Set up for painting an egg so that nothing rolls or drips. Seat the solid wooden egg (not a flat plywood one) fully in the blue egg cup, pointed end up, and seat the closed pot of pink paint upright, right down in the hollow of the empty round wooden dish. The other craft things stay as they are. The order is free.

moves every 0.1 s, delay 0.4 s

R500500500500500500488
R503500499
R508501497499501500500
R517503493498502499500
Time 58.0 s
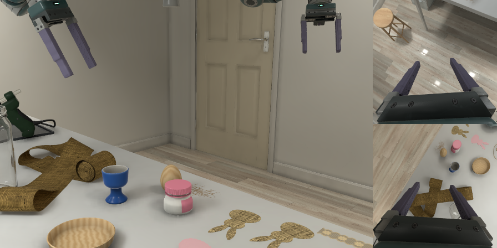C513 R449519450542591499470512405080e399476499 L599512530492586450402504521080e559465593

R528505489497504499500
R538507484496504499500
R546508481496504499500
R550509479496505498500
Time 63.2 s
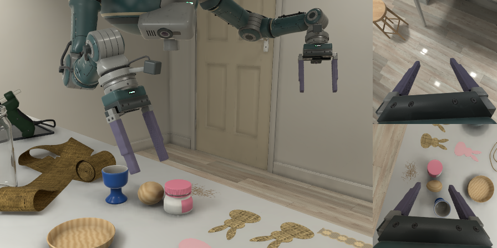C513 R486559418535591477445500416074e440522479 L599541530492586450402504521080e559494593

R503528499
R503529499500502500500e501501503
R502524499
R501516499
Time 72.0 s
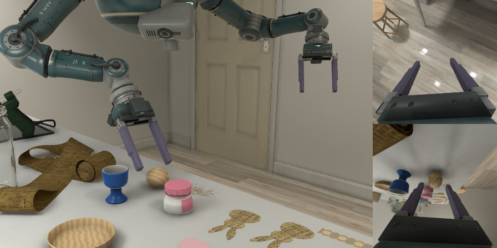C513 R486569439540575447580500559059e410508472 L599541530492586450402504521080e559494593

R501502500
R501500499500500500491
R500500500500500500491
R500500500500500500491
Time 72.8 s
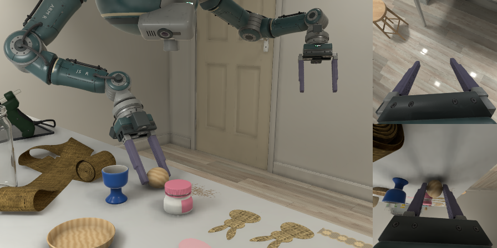C513 R487574438540575447580500559041e411510473 L599541530492586450402504521080e559494593

hold
R500499500
R500498500
R500495500
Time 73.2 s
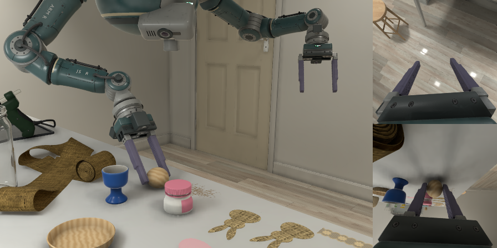C513 R487574438540575447580500559041e411510473 L599541530492586450402504521080e559494593

R500493500
R500491500
R500490499
R500487499499499502500
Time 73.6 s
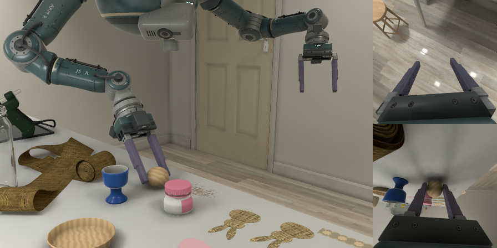C513 R487573439540575447580500559041e411510473 L599541530492586450402504521080e559494593

R500485500498497504500
R500482500496494507500
R499481500495491510500
R499479499492487514500
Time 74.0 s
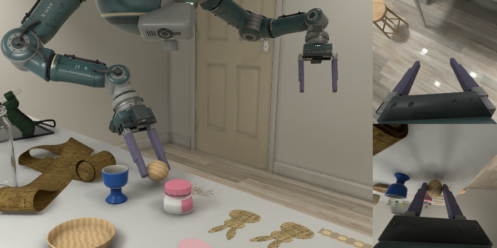C513 R487569438539575447580501560041e410508471 L599541530492586450402504521080e559494593

R499478499490484518500
R499479499489481522500
R498480498488480524500
R496482497487479524500
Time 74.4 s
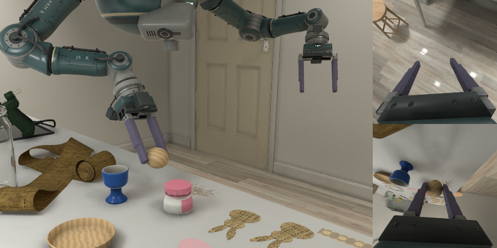C513 R487561438536576446571516568041e411506467 L599541530492586450402504521080e559494593

R495483496487478525500
R493486494487478525500
R492488491487479525500
R489490489487479524500
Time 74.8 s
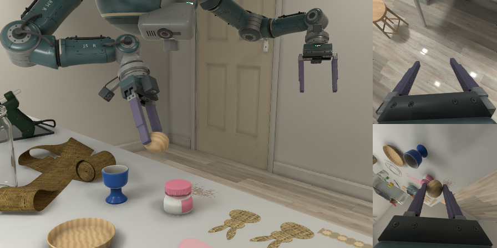C513 R486553438527576441540546579041e415505462 L599541530492586450402504521080e559494593

R488491487488479524500
R486493486488479525500
R485495484487478525500
R484497484487478525500
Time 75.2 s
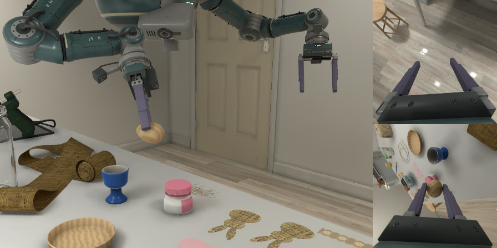C513 R482548434519573434496567574041e418502457 L599541530492586450402504521080e559494593

R485499485487479524500
R487500486487479524500
R489501487487479524500
R490502488487479525500
